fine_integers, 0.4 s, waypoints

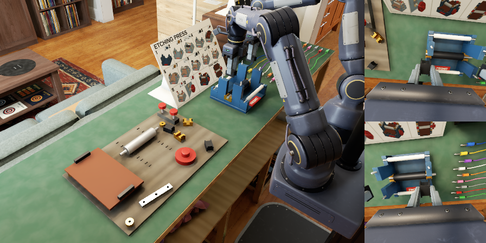R 496 -239 190, 0 1 -100, 0 -100 -1, 25. L 495 -68 190, 0 0 -100, 1 -100 0, 25. Base. Camera -16 873 773, 49 -60 -64, -77 -64 1
49585,-23855,19041,-31352,-45,52,2474,49451,-6839,19037,-31375,-98,-33,2473,0,0,0

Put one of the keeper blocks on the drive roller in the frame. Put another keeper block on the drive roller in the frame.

49587,-23344,19166,-31396,-52,49,0,49469,-6325,19082,-31420,-108,-35,45,0,-1253,-6
